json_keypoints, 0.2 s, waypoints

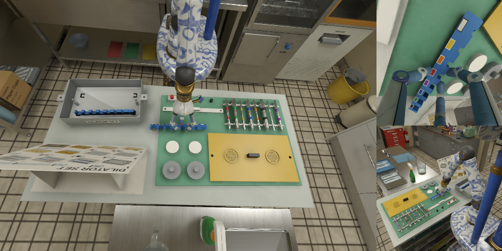R 492 25 35, 38 2 -92, 92 5 38, 31, tips 0 -25 146, 18 14 145, -17 14 145. Base. Camera 811 1 732, -42 7 -91, -2 100 8
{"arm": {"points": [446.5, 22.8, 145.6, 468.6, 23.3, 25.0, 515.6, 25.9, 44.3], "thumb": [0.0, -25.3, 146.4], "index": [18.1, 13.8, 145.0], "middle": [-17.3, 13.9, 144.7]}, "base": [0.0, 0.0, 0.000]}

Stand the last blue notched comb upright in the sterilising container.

{"arm": {"points": [432.0, 20.9, 141.4, 473.2, 22.4, 27.2, 505.2, 24.2, 44.5], "thumb": [0.0, -18.7, 143.9], "index": [16.1, 9.1, 143.6], "middle": [-15.7, 9.1, 143.2]}, "base": [0.1, 0.1, 0.000]}
